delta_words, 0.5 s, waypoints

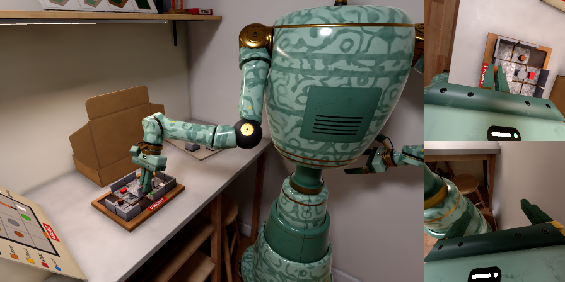R 589 533 857, -55 53 65, 62 -27 74, 110. L -228 490 637, -23 92 -33, -82 0 58, 6. Base. Camera 1411, 0 45 89, 100 1 0

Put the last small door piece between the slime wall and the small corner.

R right 0 L down 17 near 1 tipaway 1 close 6 B500500500
